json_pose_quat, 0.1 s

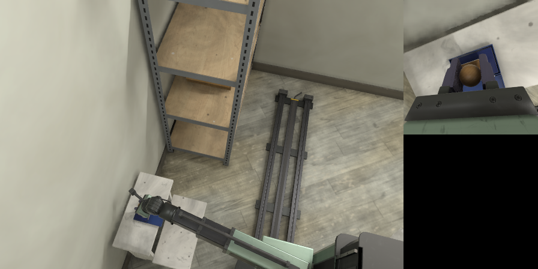R 744 -122 581, 55 -10 -83, -18 -98 0, 30. Base. Camera 347 241 2129, 12 -47 -88, -97 -26 0
{"arm": {"position": [0.744, -0.122, 0.581], "rotation": [0.025, 0.953, -0.085, 0.290], "gripper": 0.030}, "base": [0.000, 0.000, 0.000]}

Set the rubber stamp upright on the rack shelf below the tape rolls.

{"arm": {"position": [0.743, -0.122, 0.610], "rotation": [0.026, 0.952, -0.085, 0.292], "gripper": 0.000}}
